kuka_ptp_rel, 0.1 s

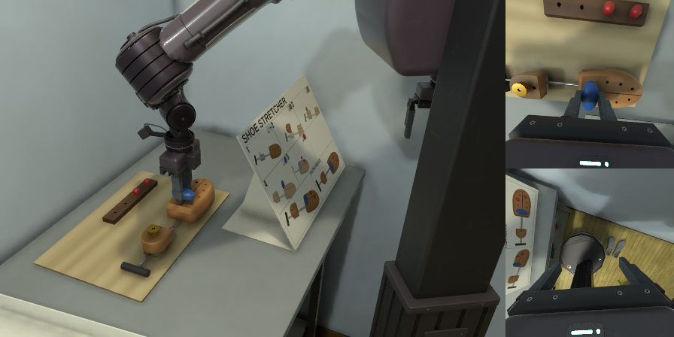R joints -32 -4 -4 129 -37 -99 48, 274 -153 220, 0 -1 -100, -17 -99 1, 110. L joints -19 54 -5 86 -59 -32 -48, 295 447 83, 0 0 -100, 87 -50 0, 31. Torso joints 946. Camera -671 420 734, 84 -12 -52, -13 -99 2

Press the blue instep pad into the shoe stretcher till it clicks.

L: GRIP(16.9)
